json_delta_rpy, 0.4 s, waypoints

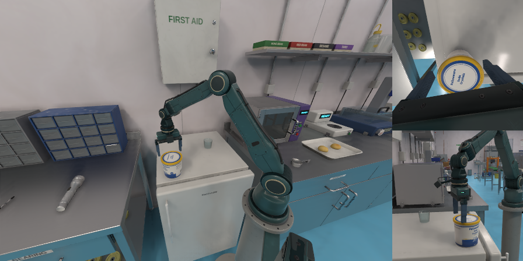R 498 -23 130, 0 0 -100, -57 -82 0, 108. Camera 67 421 548, 46 -77 -44, -86 -51 0

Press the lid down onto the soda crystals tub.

{"arm": {"position": {"x": -24.1, "y": 16.5, "z": -1.2}, "rotation": {"roll": 0.0, "pitch": 0.1, "yaw": 0.0}, "grip": 0.82}}
